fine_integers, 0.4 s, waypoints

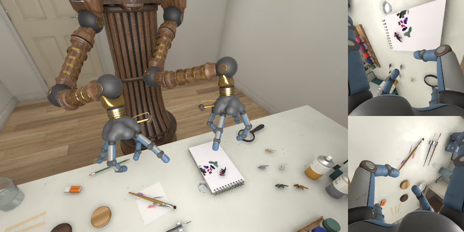R 831 -196 131, 50 3 -86, 69 -61 38, 53, tips 0 -37 167, 145 0 158, 0 36 167, -143 0 160. L 840 216 137, 44 -2 -90, -73 -59 -34, 63, tips 0 41 174, 146 0 158, 0 -42 174, -146 0 158. Camera 1200 -172 650, -71 27 -65, 35 94 1
83098,-19643,13135,25509,12701,7085,5342,0,-3655,16685,14545,0,15759,10,3647,16671,-14330,3,16003,83992,21636,13665,-25736,13192,-6107,6314,0,4108,17353,14588,0,15756,-1,-4166,17361,-14592,1,15752

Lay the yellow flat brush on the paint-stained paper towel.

83114,-19658,13115,25503,12700,7087,5357,0,-3650,16692,14568,0,15833,9,3655,16675,-14682,3,15659,82598,22629,14895,-25159,12894,-6829,6501,0,4265,17425,14547,0,15768,-1,-4210,17431,-14547,1,15769
